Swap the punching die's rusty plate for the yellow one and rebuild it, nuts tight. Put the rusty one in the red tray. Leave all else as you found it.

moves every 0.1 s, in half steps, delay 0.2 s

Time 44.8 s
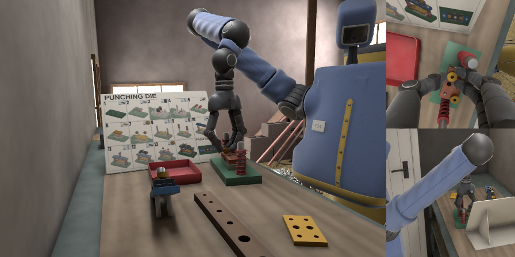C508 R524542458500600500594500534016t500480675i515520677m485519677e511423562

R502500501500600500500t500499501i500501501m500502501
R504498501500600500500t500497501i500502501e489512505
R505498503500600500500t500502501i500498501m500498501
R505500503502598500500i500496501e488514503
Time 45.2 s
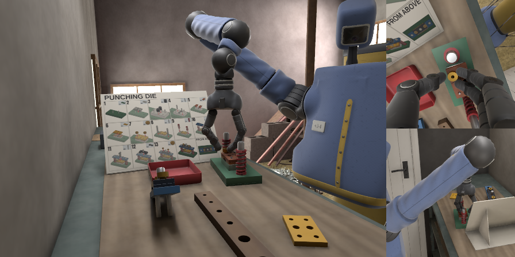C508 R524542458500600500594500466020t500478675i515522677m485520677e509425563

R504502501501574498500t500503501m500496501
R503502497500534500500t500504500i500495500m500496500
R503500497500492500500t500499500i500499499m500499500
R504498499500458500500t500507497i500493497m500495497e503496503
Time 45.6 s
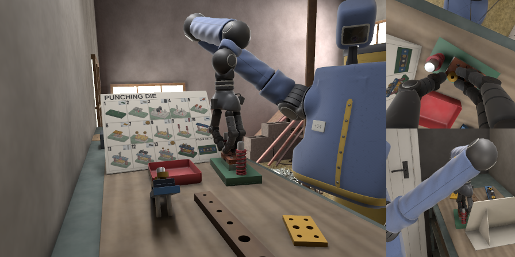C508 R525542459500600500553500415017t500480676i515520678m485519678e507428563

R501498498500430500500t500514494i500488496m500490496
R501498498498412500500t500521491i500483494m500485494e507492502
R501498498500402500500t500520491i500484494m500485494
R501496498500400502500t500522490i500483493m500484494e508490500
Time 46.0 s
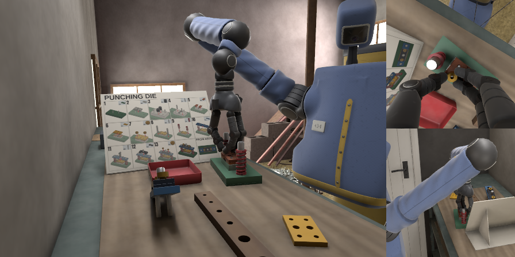C508 R525543459500600500572500431011t500482676i515517677m485515677e508427563

R501496496500400502500t500524488i500481491m500482492e510488500
R503496495498402500500t500522489i500481492m500483493
R503498497498412500500t500515493i500488495m500489495e506492501
R503498497500438502500t500504499i500497499m500497499
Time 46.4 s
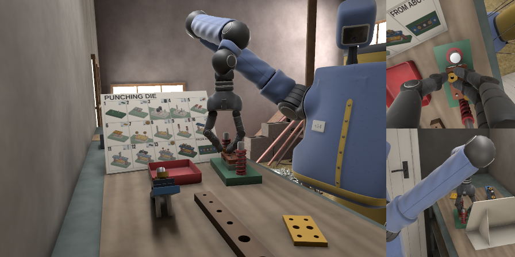C508 R524543458500600500600500495009t500484675i515516677m485514677e510424562

R503496497500464502500t500499500i500501500m500501500
R502494500500484500500t500498500i500502500m500502500
R502492500500506500500t500497500i500503500m500504500
R502494500500544500500t500496500i500504500m500505500
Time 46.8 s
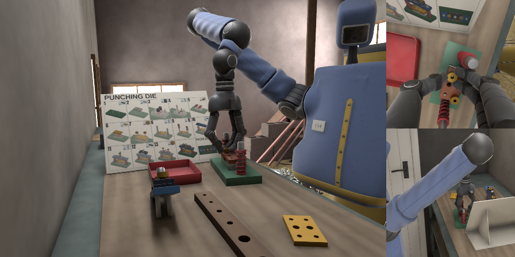C508 R525542458500600500591500542011t500482676i515517678m485515677e512422562

R502496501500576500500t500495500i500505500m500506500e492512508
R501498504500592500500
R503498503500598500500t500497501m500503501e491514506
R504498501500600500500
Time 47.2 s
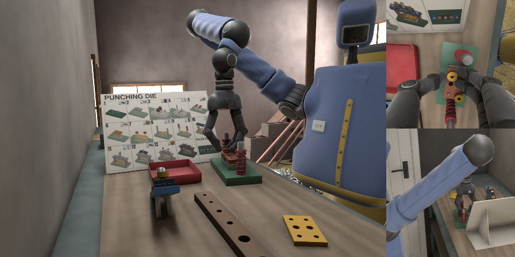C508 R524542458500600500599500516020t500478676i515521678m485521677e511423563

R504498501500600500500t500501501i500498501m500499501e488514503
R504498501502600500500t500505500i500496500m500495500
R504500501502596500500e488514503
R504502499500566500500t500506500i500495500m500494500
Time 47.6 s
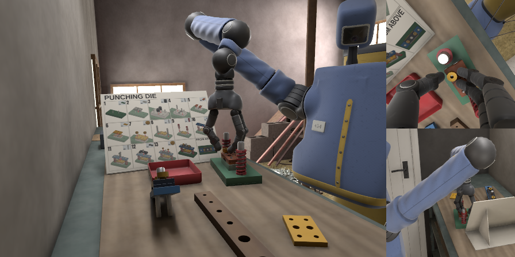C508 R525542458500600500585500447025t500475677i515524678m485524678e509426563

Rt500505500i500495500m500495500
R502500500500484500500t500501500i500495500m500496500
R502500500500452500500t500507497i500495498m500495498
R501498498500426500500t500516493i500488495m500489495e504494501
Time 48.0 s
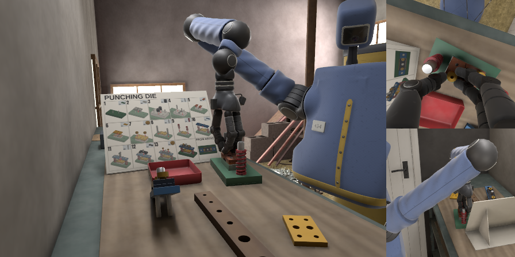C508 R525542459500600500551500414014t500481677i515519678m485517678e507428563

R501498498500410500500t500521490i500485493m500486493
R503498497500402502500t500519492i500486494m500488495e510488500
R503498495500400502500i500486495m500488496
R503496495500400500500t500520491i500484494m500486495e510488500
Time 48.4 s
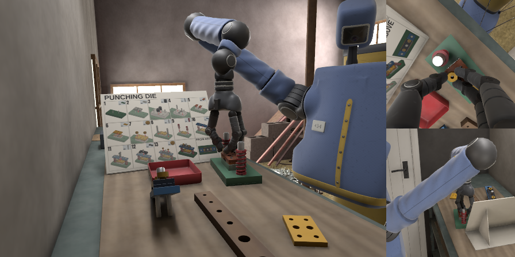C508 R524542459500600500585500447010t500483676i515517678m485515677e508426563

R503496497500402500500
R503498497498416500500t500511495i500491497m500492497
R504498499500442500500t500501500i500499500m500499500e504494501
R502496500500468502500t500498500i500501500m500501500
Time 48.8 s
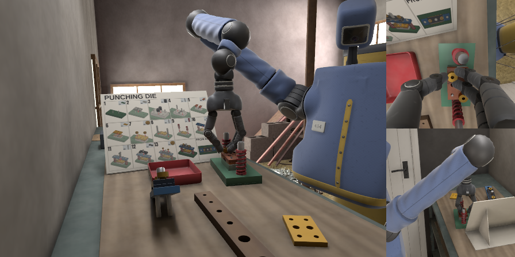C508 R524542458500600500599500516009t500484676i515517677m485514677e511424562

R502494500t500497500i500503500m500503500
R502494500500514500500t500497499i500503499m500504499
R502494501500552500500t500495500i500505500m500506500
R500496502500580500500m500507500e489512507
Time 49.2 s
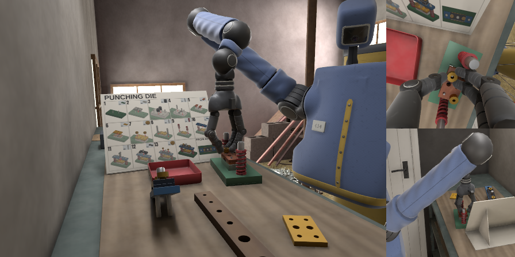C508 R525542458500600500590500544014t500481676i515519678m485516678e512422562

R502498501500594500500t500496501i500502501m500505501
R502498501500600500500i500501500e489514505
R504498501500600500500
R504496501500600500500t500504500i500496500m500496500e489516505
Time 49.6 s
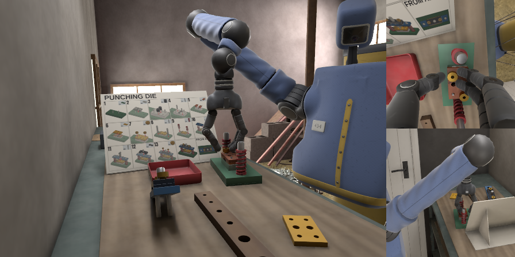C508 R524542458500600500600500495024t500476676i515523678m485523678e510424563

R504498501500600500500t500505500i500495500m500495500
R504500501502592500500t500505500m500495500e488514503
R504502501502558500500t500505500i500495500m500495500
R504502499500518500500t500504500i500501500m500495500
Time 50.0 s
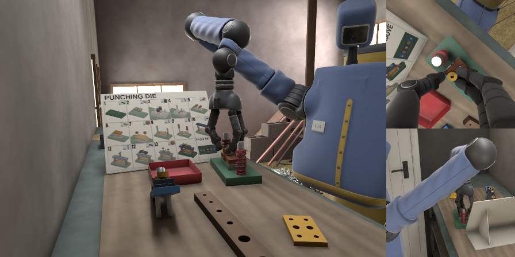C508 R525542459500600500571500429020t500478677i515521678m485521678e508427563

R502500500500478500500t500509496i500493497m500494497
R501500498500446500500t500517492i500487495m500489495e501498504
R501500498500422500500t500521489i500482493m500485493
R503498495500406500500t500519491m500487495e506490501
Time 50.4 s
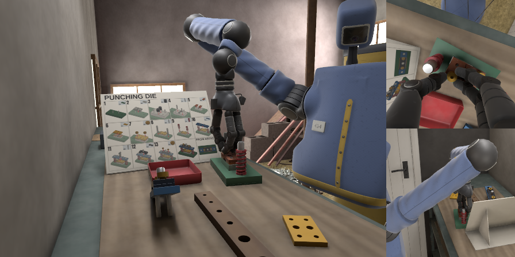C508 R525542459500600500556500417014t500482677i515519678m485517678e507428563

R503498495500400500500t500523488i500481492m500484493
R503496495499400502500t500526487i500479491m500482492e510488500
R503498495499400502500
R503496497500404500500e510488500
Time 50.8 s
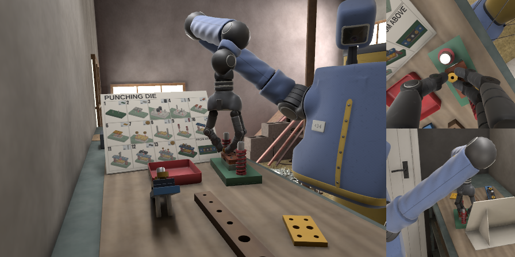C508 R524542458500600500594500467010t500484675i515517677m485515677e509426563

R503496497500428500500i500479491
hold
hold
R504498499500500500500
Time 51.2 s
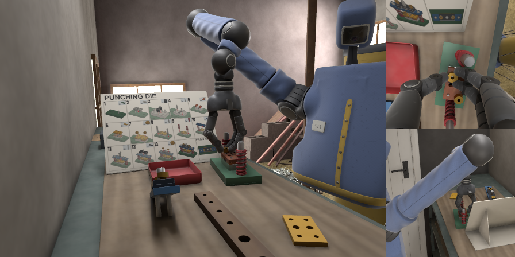C508 R524543458500600500595500531009t500484675i515517677m485515676e511423562

hold
Rt500523488i500480492m500483493
R504496499500492502500t500512495i500490497m500492497
R504496499500482502500t500499500i500500501m500500501
R504496499500482500500t500498500i500501500m500502500
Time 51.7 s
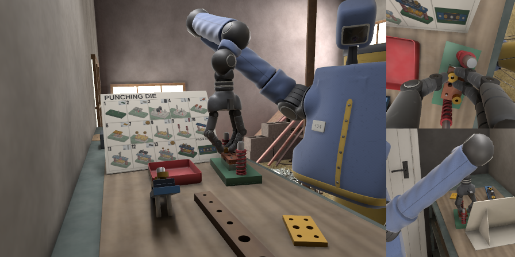C508 R524543458500600500594500534009t500484675i515517677m485515676e511423562

R502494500t500498500i500503500m500503500
R500494500500520500500t500498499i500504499m500504499
R502494501500558500500e494508508
R502496501500584500500t500498500m500502500
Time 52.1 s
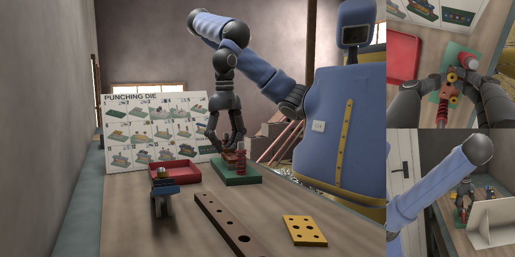C508 R525542458500600500590500543015t500481676i515519678m485517677e511423562

R502498501500596500500t500498500i500501500m500502500e489514505
R502500501500600500500t500497501i500501501m500503501
R504498501500600500500t500497501i500501501m500503501e489514505
R504498501500600500500t500502501i500497501m500498501
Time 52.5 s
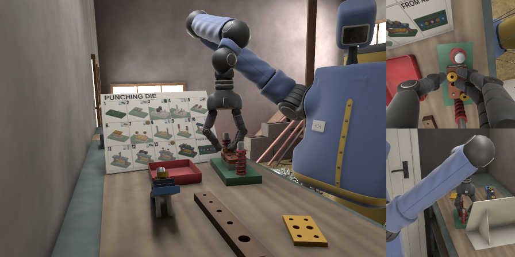C508 R524542458500600500600500491019t500479675i515522677m485520677e510424563

R504498501502600500500i500496500m500497501e488514503
R505500503502586500500t500504500i500495500
R504500501500550500500t500504500i500495500m500496500
R502502500500508500500t500502500i500499500m500498500
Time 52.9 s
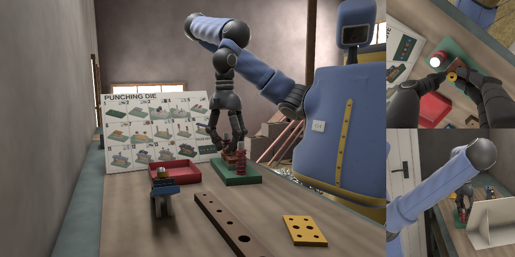C508 R525542459500600500568500427019t500479676i515521678m485521678e508427563

R501500498500470500500t500512496i500492497m500491497e502498501
R501500498500442500500t500522490i500483493m500483493
R501498498500418500500t500527486i500478490m500480491e506492501
R501498496500404500500t500525487i500480491m500482492
